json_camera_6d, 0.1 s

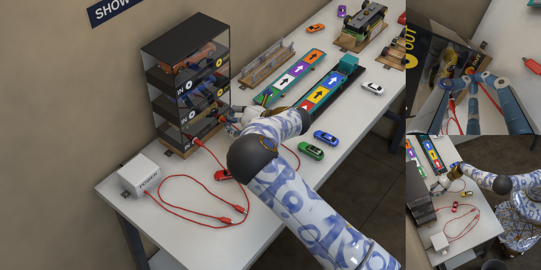R 81 -42 1256, -60 -3 80, 44 82 36, 1, tips 0 -4 145, 9 5 146, -10 6 146. Base. Camera 955, -6 -68 -73
{"arm": {"position": [0.081, -0.042, 1.256], "rotation": [0.670, -0.566, 0.481, 0.437, 0.824, 0.361], "gripper": 0.001, "thumb": [0.000, -0.004, 0.145], "index": [0.009, 0.005, 0.146], "middle": [-0.010, 0.006, 0.146]}, "base": [0.000, 0.000, 0.000]}

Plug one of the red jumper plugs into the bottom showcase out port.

{"arm": {"position": [0.075, -0.046, 1.258], "rotation": [0.669, -0.567, 0.481, 0.436, 0.823, 0.364], "gripper": 0.000, "thumb": [0.000, -0.002, 0.144], "index": [0.002, 0.002, 0.143], "middle": [-0.003, 0.002, 0.142]}, "base": [0.000, 0.000, 0.001]}
